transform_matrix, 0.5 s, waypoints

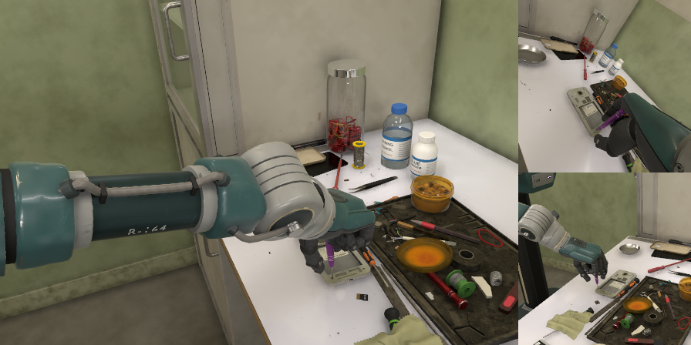R 612 -342 54, 9 13 -99, 86 49 14, 15, tips 15 26 124, 15 69 125, 6 43 76, -10 41 64, -22 40 58. Camera 398 -757 447, 26 83 -49, 94 -33 -8
matrix: -0.498 0.863 0.086 0.612 0.865 0.486 0.125 -0.342 0.066 0.137 -0.988 0.054; gripper: 0.015; thumb: 0.015 0.026 0.124; index: 0.015 0.069 0.125; middle: 0.006 0.043 0.076; ring: -0.010 0.041 0.064; little: -0.022 0.040 0.058

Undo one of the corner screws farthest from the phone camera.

matrix: -0.498 0.864 0.069 0.610 0.864 0.488 0.122 -0.346 0.071 0.121 -0.990 0.045; gripper: 0.022; thumb: 0.015 0.021 0.124; index: 0.016 0.072 0.125; middle: 0.006 0.044 0.078; ring: -0.010 0.040 0.066; little: -0.021 0.039 0.059
